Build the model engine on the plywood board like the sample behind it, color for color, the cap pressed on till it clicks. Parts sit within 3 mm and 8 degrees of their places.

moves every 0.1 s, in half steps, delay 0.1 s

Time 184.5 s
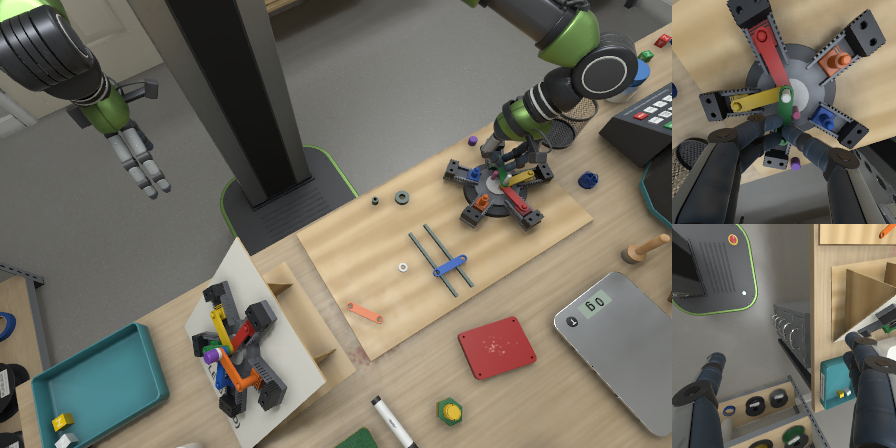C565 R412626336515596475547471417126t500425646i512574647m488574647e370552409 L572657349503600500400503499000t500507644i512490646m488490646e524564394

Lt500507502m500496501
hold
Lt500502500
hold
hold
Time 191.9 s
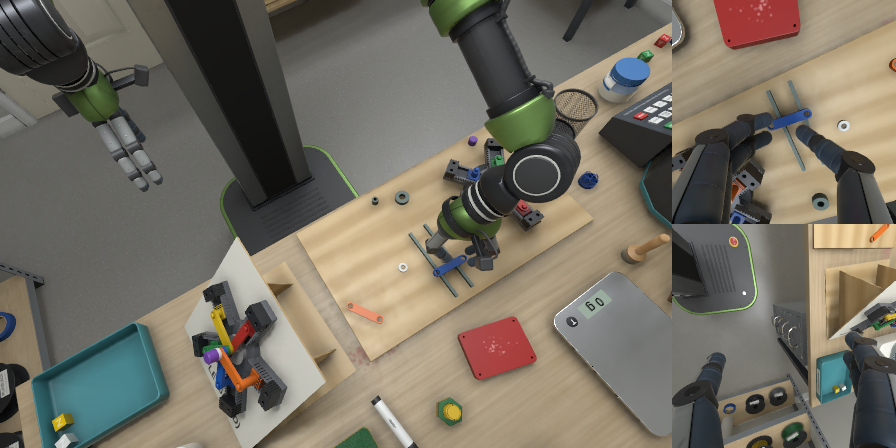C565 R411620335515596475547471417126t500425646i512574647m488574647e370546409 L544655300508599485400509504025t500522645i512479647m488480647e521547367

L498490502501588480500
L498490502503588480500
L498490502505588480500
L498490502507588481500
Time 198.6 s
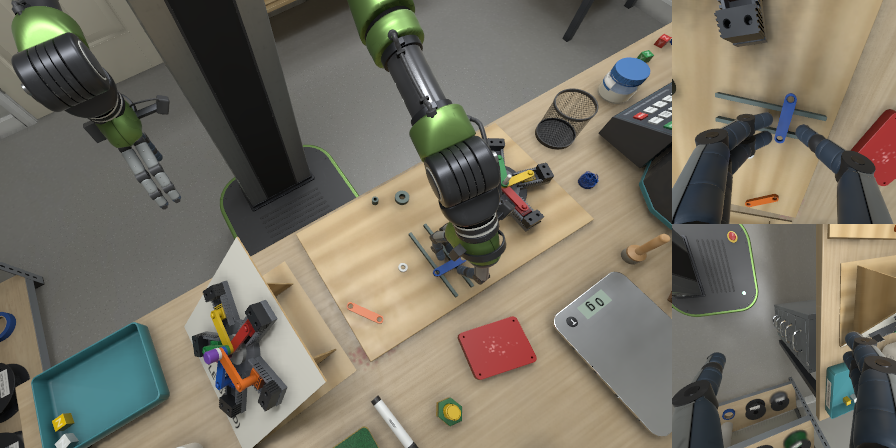C565 R412635336515596475547471417126t500425646i512574647m488574647e370561409 L543662300496600506559507420025t500522645i512479647m488480647e505575386

L497524504
L498514502498500500500
hold
hold
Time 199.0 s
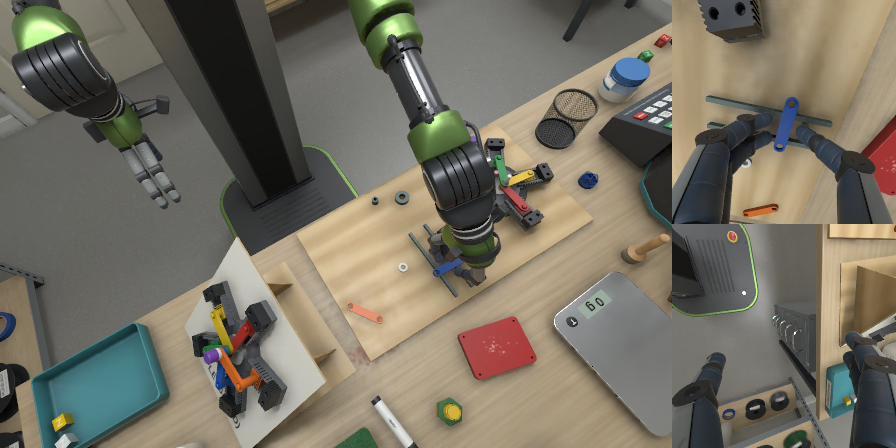C565 R412635336515596475547471417126t500425646i512574647m488574647e370561409 L543666300497600505559506420025t500522645i512479647m488480647e505575386

L500498502
Lt500496500i500505500m500505500
Lt500495500i500506500m500506500
Lt500495500
Lt500495500i500506500m500506500
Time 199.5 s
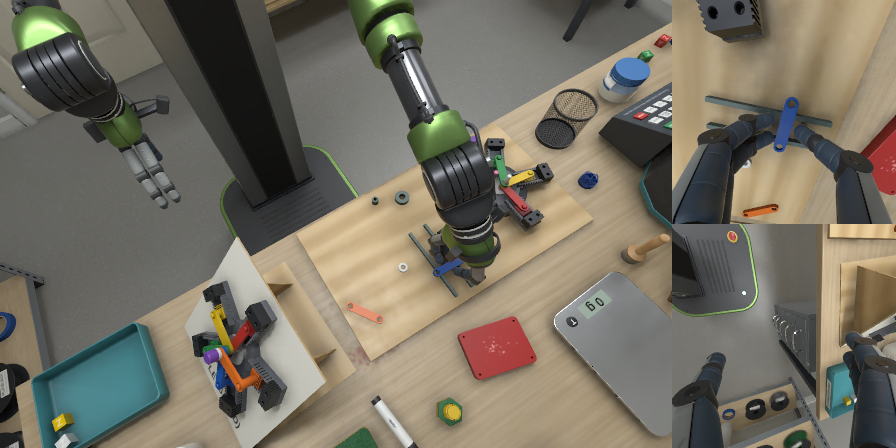C565 R412635336515596475547471417126t500425646i512574647m488574647e370561409 L543666300497600504559505419019t500519646i512482647m488483647e505575386

Lt500495500i500506500m500506500
Lt500495500i500506500m500506500
Lt500495500i500506500m500506500
Lt500495500i500506500m500506500
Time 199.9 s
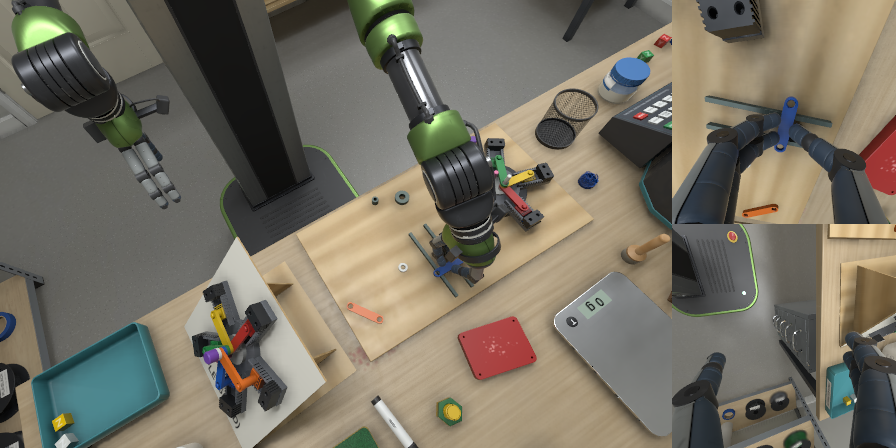C565 R412635336515596475547471417126t500425646i512574647m488574647e370561409 L543666300497600504559505419007t500513646i512489647m488489647e505575386

Lt500495500i500506500
Lt500495500m500504499
Lt500498499i500502498
Lt500496497i500505497m500505497
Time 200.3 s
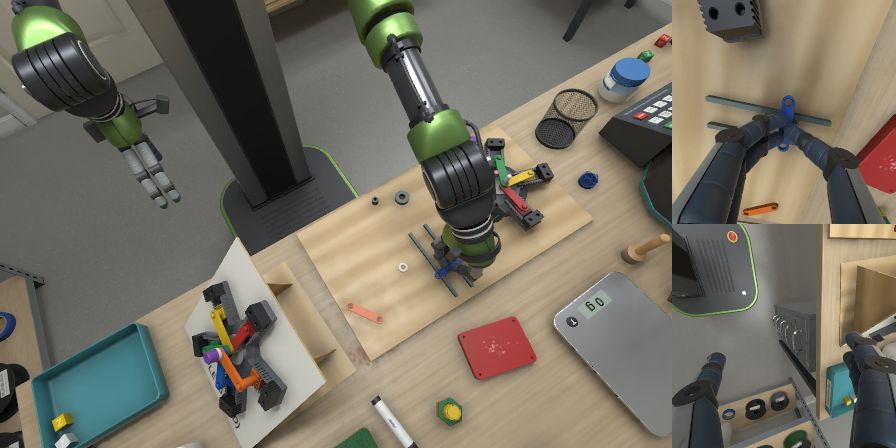C565 R411635336515596475547471417126t500425646i512574647m488574647e370561409 L543665300497600504559505419000t500509646i512493648m488493648e505575386

Lt500494497i500506497m500506497
Lt500494497
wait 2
L500488502
L500474502500498500500
L503452507500482498500
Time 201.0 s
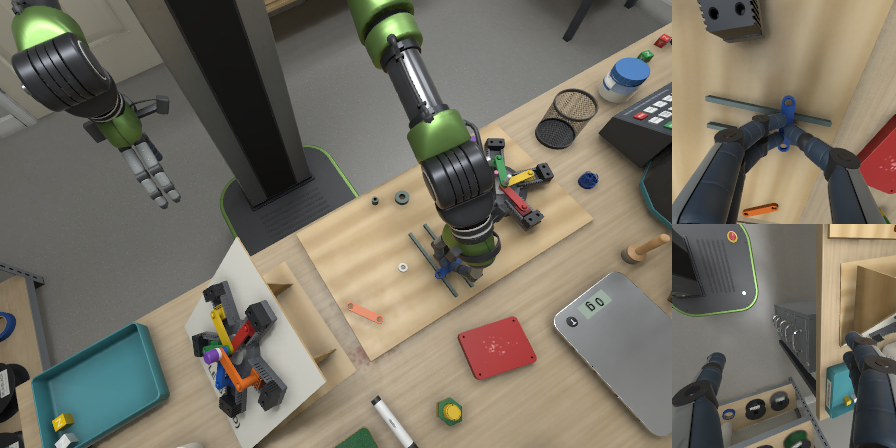C565 R412635336515596475547471417126t500425646i512574647m488574647e370561409 L543665300497600504559505419000t500509645i512493647m488493647e505575386

L504440513500464498500
L507446519502444498500
L511462522503428496500
L512478526503418496500
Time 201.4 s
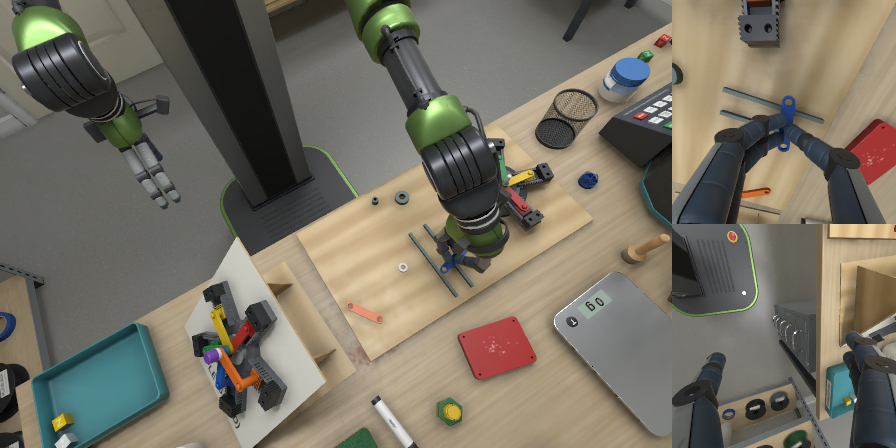C565 R412635336515596475547471417126t500425646i512574647m488574647e370561409 L543657302497600504571505430000t500509645i512493647m488493647e503576389

L515486524503414494500
L515490524503412494500
L515490524503412494500
L514490526503412496500
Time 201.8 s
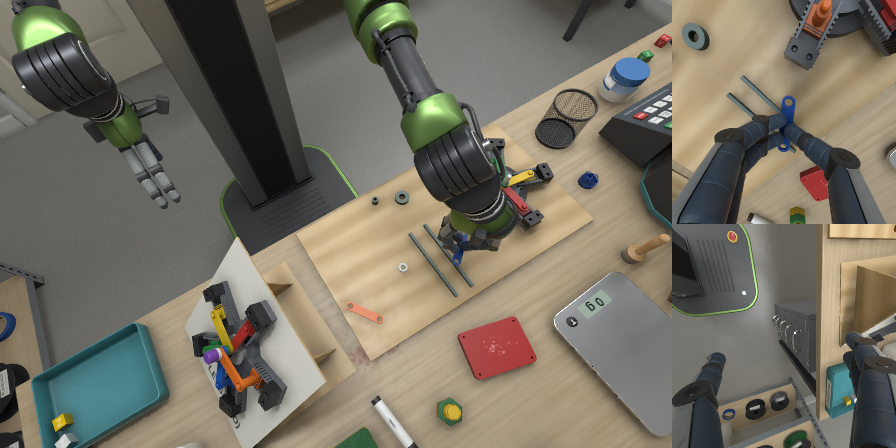C565 R412635336515596475547471417126t500425646i512574647m488574647e370561409 L546654306497600504595504470000t500509645i512493647m488493647e503575388

L514490526503414496500
L512490526501414496500
L512490526499414494500
L512490528497412493500
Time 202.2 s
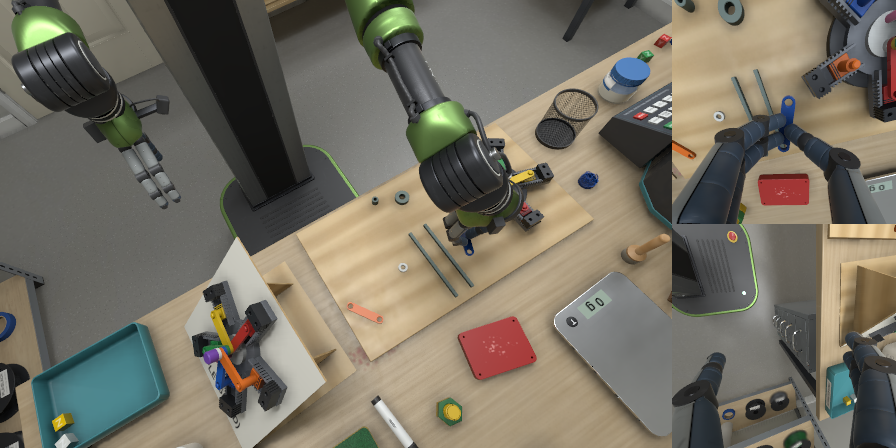C565 R412635336515596475547471417126t500425646i512574647m488574647e370561409 L548653310497600503598502520000t500509645i512493647m488493647e505574383

L512490528493412495500
L514490528491412495500
L514490528491414495500
L512490528490414497500
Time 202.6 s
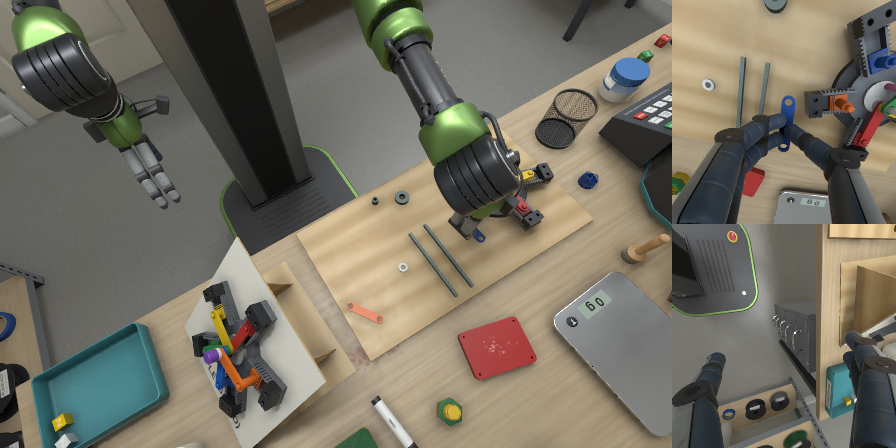C565 R412635336515596475547471417126t500425646i512574647m488574647e370561409 L550651314500600498576501565000t500509645i512493647m488493647e506573381

L512490528488414498500
L512490528488414500500
L512490528486414500500
L512490528484414500500
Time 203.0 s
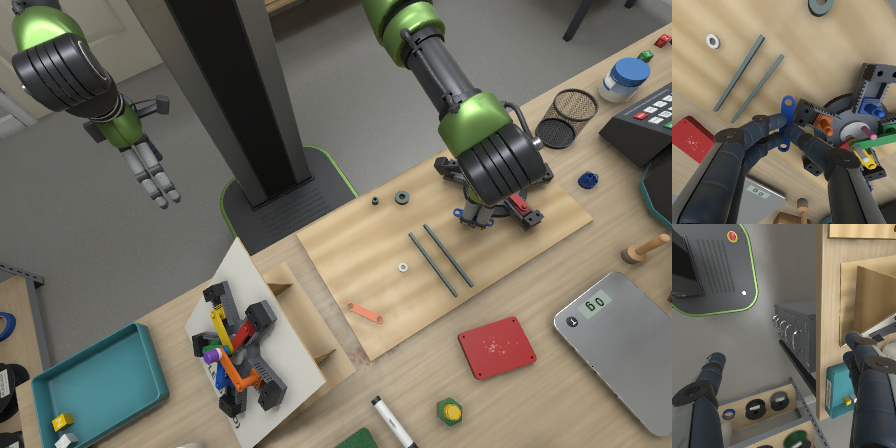C565 R412635336515596475547471417126t500425646i512574647m488574647e370561409 L552650318504600492536506593000t500509645i512494647m488493647e509573382

L512490528482414499500
L512490528480414501500
L514490528477414503500
L512492530477414505500
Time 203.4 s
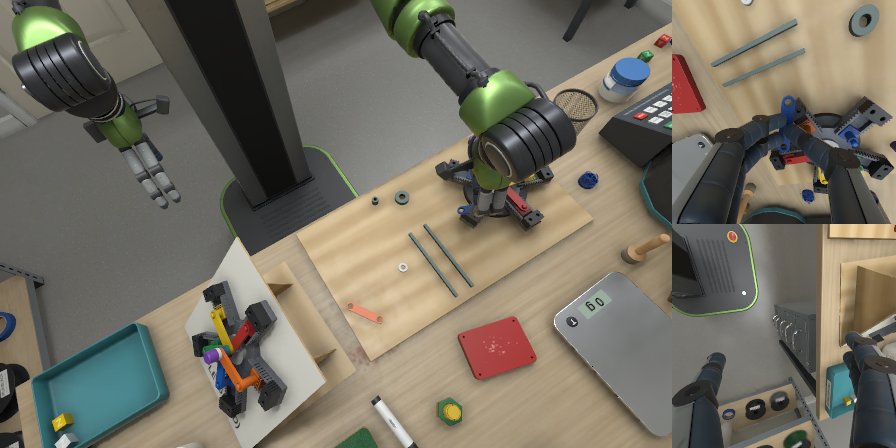C565 R412635336515596475547471417126t500425646i512574647m488574647e370561409 L555648322510598486488515598000t500509645i512494647m488493647e510574386

L512490528477414507500
L512490528480416509500
L514490526484416514500
L514490526490416517500
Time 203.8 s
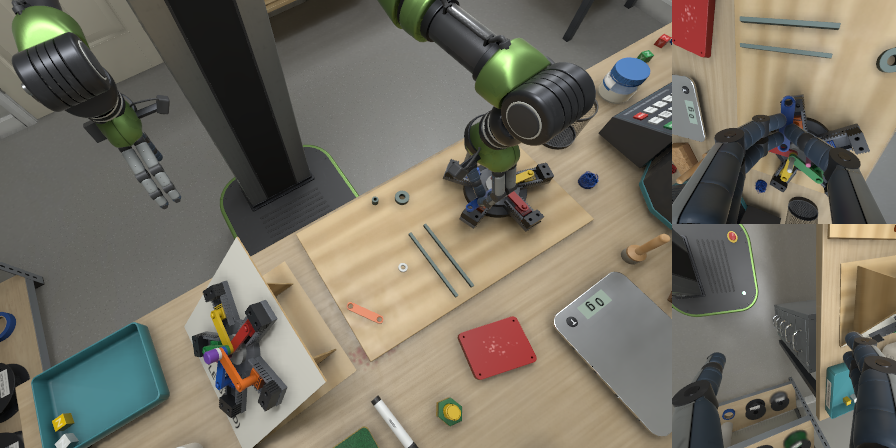C565 R412635336515596475547471417126t500425646i512574647m488574647e370561409 L557647326515597479443526578000t500509645i512494647m488493647e509576394

L514490526493414521500
L512490526499414522500
L514490526504414525500
L512490526505416523500
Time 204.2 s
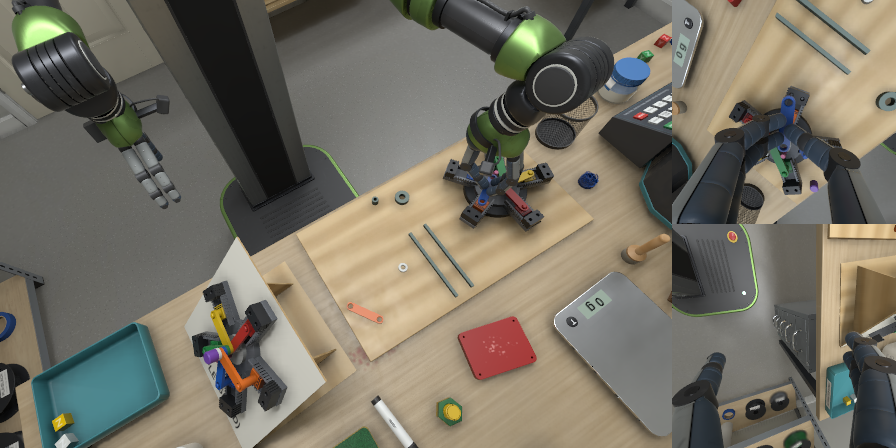C565 R412635336515596475547471417126t500425646i512574647m488574647e370561409 L559646331515597482411521540000t500509645i512494647m488493647e510577397

L515490524503416521500
L512490526502414516500
L512490526502414514500
L512490526502414514500
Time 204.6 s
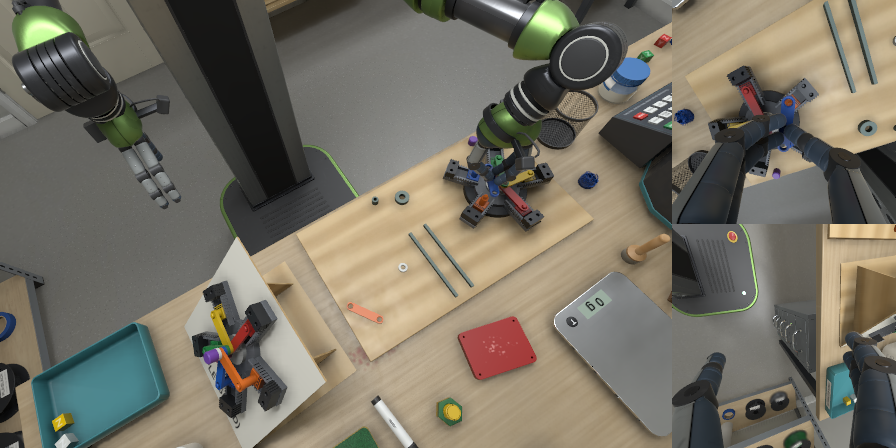C565 R412635336515596475547471417126t500425646i512574647m488574647e370561409 L562644335509599490401509494000t500509645i512494647m488493647e511577399

L513490524502414512500
R498500500 L512492526502414512500
L513492524505414511500
L513502524505418509500
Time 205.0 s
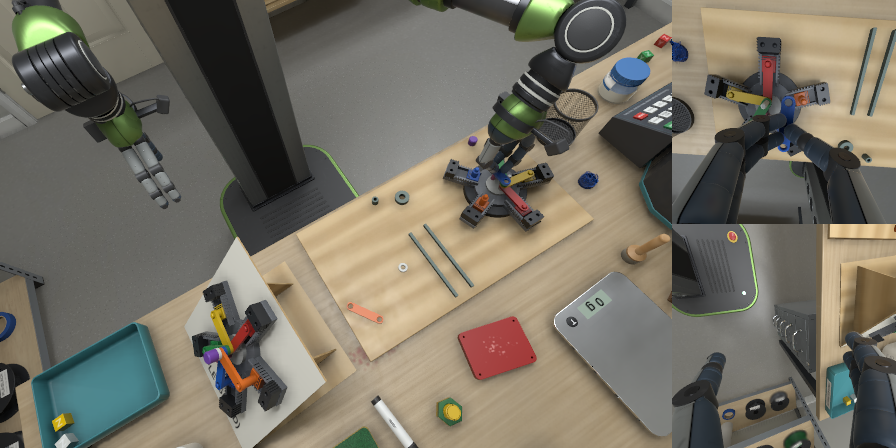C565 R412635336515596475547471417126t500425646i512574647m488574647e370561409 L564643339505600496415502447000t500509645i512494647m488493647e508578403

L511514520507428507500
L508526515505450507500
L503532508505470505500
L501524504
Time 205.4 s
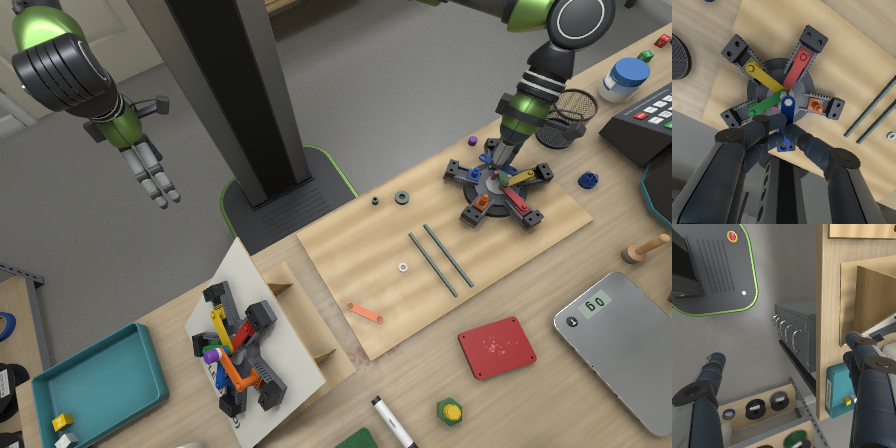C565 R411635336515596475547471417126t500425646i512574647m488574647e370561409 L566645342500600500444501417000t500509645i512494647m488493647e505579406

hold
hold
hold
L498500502
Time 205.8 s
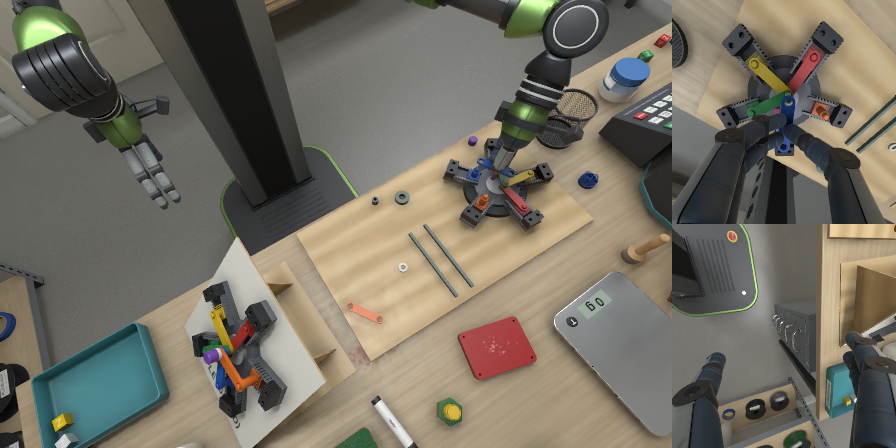C565 R412635336515596475547471417126t500425646i512574647m488574647e370561409 L566648343499600502449501414000t500509645i512494647m488493647e506579406

hold
hold
hold
hold
hold
L498500500
hold
hold
L500498500
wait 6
L498502502500500498500
L498504502501500496500
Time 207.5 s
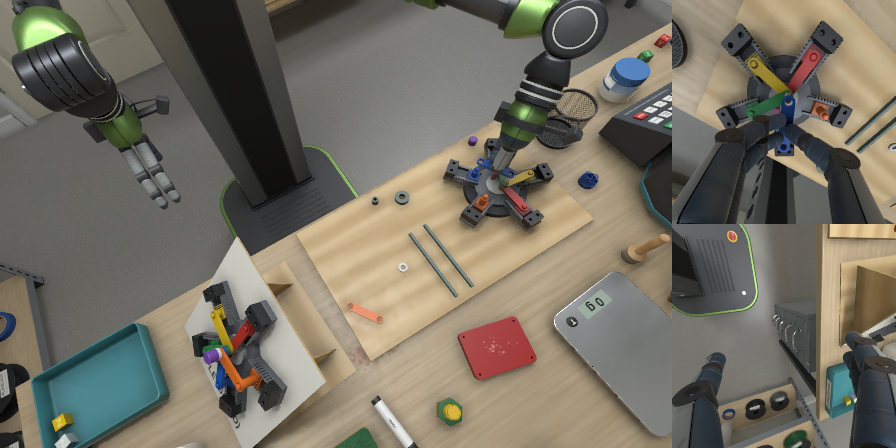C565 R412635336515596475547471417126t500425646i512574647m488574647e370561409 L566648343499600502449501414000t500509645i512493647m488493647e506579406

L498508502
L498512500
L498520500500498498500
L498526500
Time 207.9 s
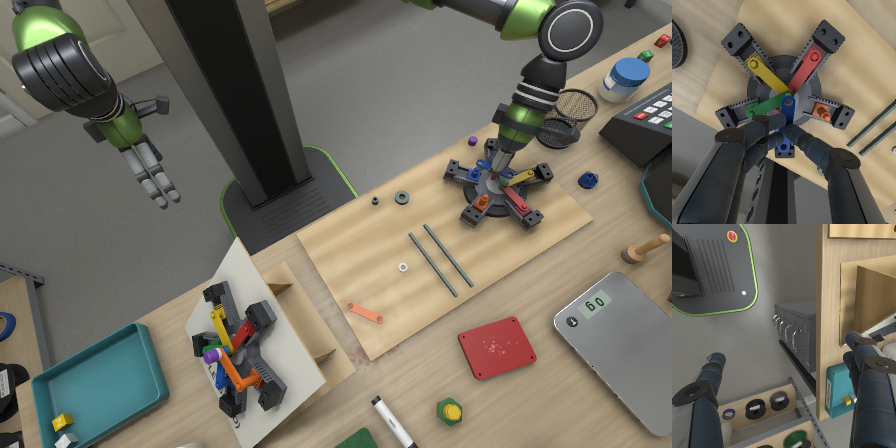C565 R411635336515596475547471417126t500425646i512574647m488574647e370561409 L566649343501600502449502414000t500509645i512493647m488493647e505579406

L500526502
L500520502
L500516502
L498514502
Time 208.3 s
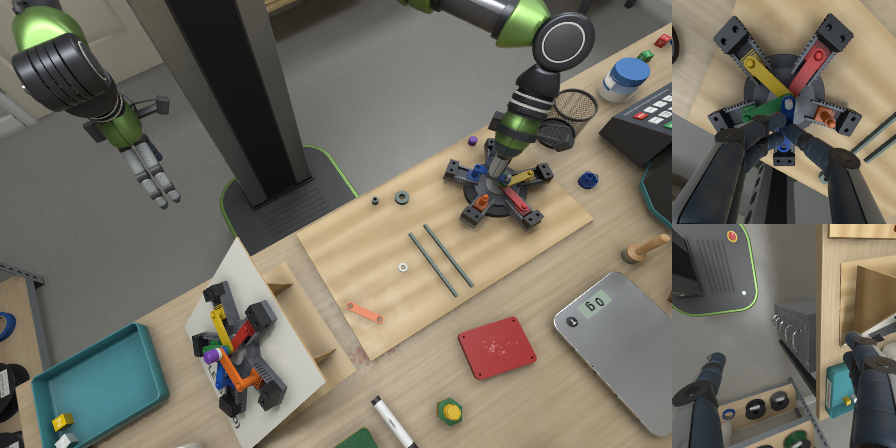C565 R412635336515596475547471417126t500425646i512574647m488574647e370561409 L566653343501600502450503413000t500509645i512493647m488493647e506579406

hold
hold
hold
hold
Lt500496498i500503498m500503498
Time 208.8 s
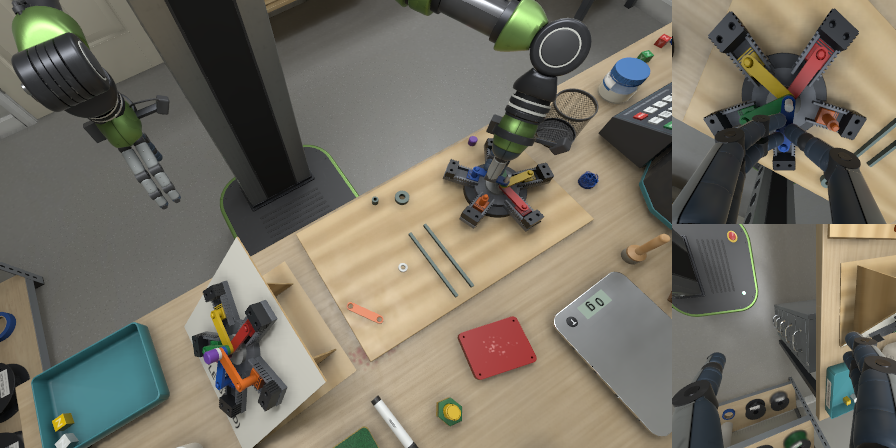C565 R411635336515596475547471417126t500425646i512574647m488574647e370561409 L566655343502600502450503413000t500509645i512493647m488493647e506579406

Lt500501500i500498499m500498499
Lt500504500i500494499m500495499
Li500494500m500494500
Lt500505501
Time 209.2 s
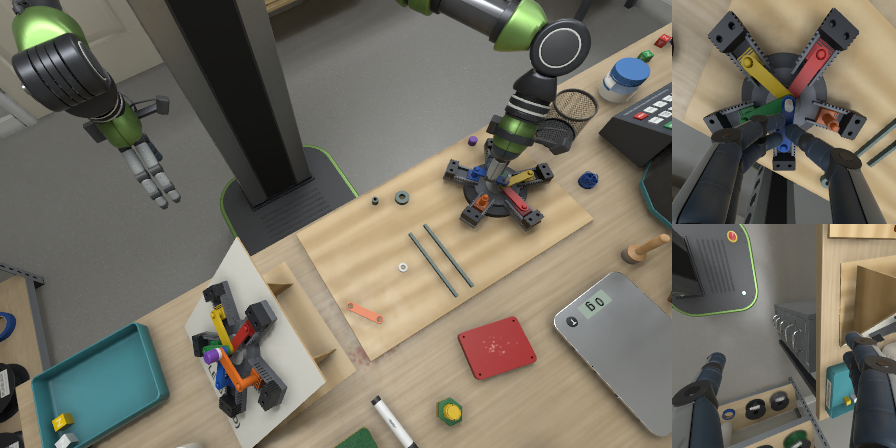C565 R412635336515596475547471417126t500425646i512574647m488574647e370561409 L566655343501600502450503413003t500511645i512491646m488491646e506579406

Lt500502500
Lt500501500
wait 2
L500488500
L498474500t500504500i500495500m500495500
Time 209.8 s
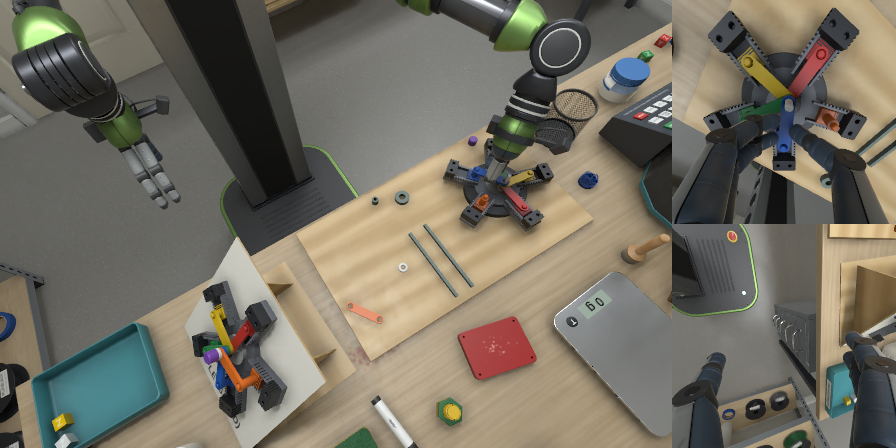C565 R412635336515596475547471417126t500425646i512574647m488574647e370561409 L566655343501600502450503413009t500514645i512488647m488487647e506579406

L495446495t500508500i500492500m500492500
L486430488
L461438462
L432466436500498500500
